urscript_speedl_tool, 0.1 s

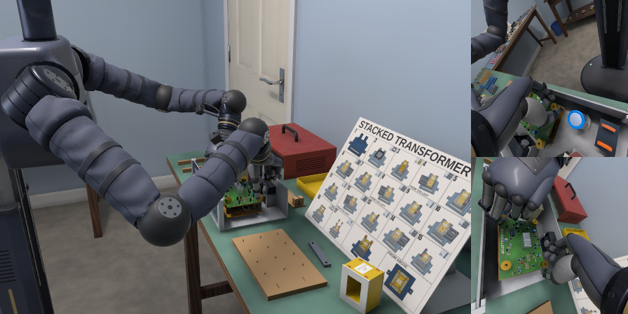R 57 496 1011, 0 100 0, 34 0 94, 22, tips 14 28 125, 24 65 126, 6 65 126, -10 40 62, -21 40 57. L -63 495 1102, 0 100 0, 38 0 93, 18, tips 20 -30 124, 23 -66 126, 5 -59 124, -10 -43 56, -22 -42 51. Base. Camera 1397, -1 37 93, 100 2 0

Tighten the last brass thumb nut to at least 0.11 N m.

speedl(in_tool([0.000, 0.000, 0.000, 0.00, 0.00, 0.00]), a=5) # right
rq_move(197) # right
set_thumb([0.000, 0.000, 0.000]) # right
set_index([0.000, 0.000, 0.000]) # right
set_middle([0.000, 0.000, 0.000]) # right
set_ring([0.000, 0.005, 0.010]) # right
set_little([-0.002, -0.001, 0.010]) # right
speedl(in_tool([-0.004, 0.000, 0.002, 0.00, 0.00, 0.00]), a=5) # left
rq_move(207) # left
set_thumb([0.000, 0.000, 0.000]) # left
set_index([0.000, 0.000, 0.000]) # left
set_middle([0.000, 0.000, 0.000]) # left
set_ring([0.000, 0.000, 0.000]) # left
set_little([0.000, 0.000, 0.000]) # left
set_base([0.000, 0.000, 0.00])
